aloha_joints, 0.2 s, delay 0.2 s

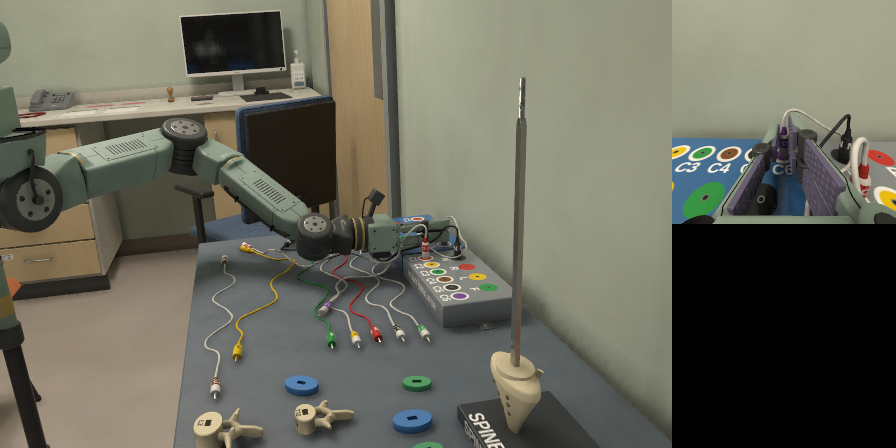R joints -50 95 115 101 16 -54 59, 965 39 834, 100 3 -5, 3 -100 1, 11. Torso joints 566. Base. Camera 608 -1082 1221, 13 94 -30, 99 -16 -6
[-0.873, 1.664, 2.011, 1.755, 0.271, -0.935, 1.035, 0.09, 0.566, 0.000, 0.000, 0.000]

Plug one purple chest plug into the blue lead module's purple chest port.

[-0.871, 1.681, 2.007, 1.764, 0.227, -0.936, 1.051, 0.00, 0.566, 0.000, 0.000, 0.000]
